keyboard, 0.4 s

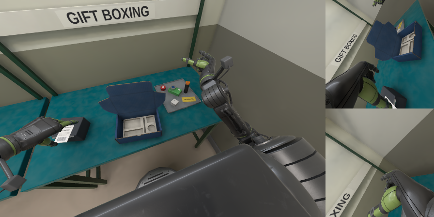R 132 242 463, -62 -6 78, 78 4 62, 66, tips 15 -9 124, 16 102 125, 6 44 74, -10 40 66, -21 39 59. L -391 408 183, -16 91 39, -56 24 -80, 64, tips 15 9 124, 15 -98 125, 6 -43 74, -10 -40 66, -21 -39 60. Base. Head -20 53. Camera 585, 0 80 59, 100 0 0

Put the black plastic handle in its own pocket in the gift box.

R> d2 f23 w8 i1 q3 l15 x28 thumb 0 13 0 index 0 -16 0 L> d1 x26 thumb 0 -11 0 index 0 13 0
